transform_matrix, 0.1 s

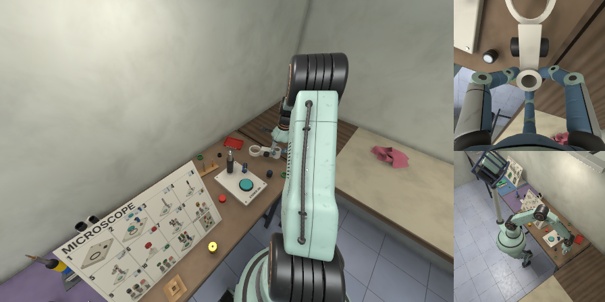R 288 -460 916, 0 -2 -100, -2 -100 2, 35, tips 0 -27 145, 22 13 145, -21 13 144. Base. Camera 29 153 1543, 50 -49 -72, -70 -71 0
matrix: 1.000 -0.020 0.004 0.288 -0.020 -1.000 -0.015 -0.460 0.005 0.015 -1.000 0.916; gripper: 0.035; thumb: 0.000 -0.027 0.145; index: 0.022 0.013 0.145; middle: -0.021 0.013 0.144
base: 0.000 0.000 0.000

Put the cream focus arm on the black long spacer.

matrix: 0.991 0.136 0.007 0.294 0.136 -0.991 -0.014 -0.449 0.005 0.015 -1.000 0.932; gripper: 0.020; thumb: 0.000 -0.004 0.134; index: -0.006 -0.004 0.127; middle: 0.004 -0.003 0.128
base: 0.000 0.000 -0.001
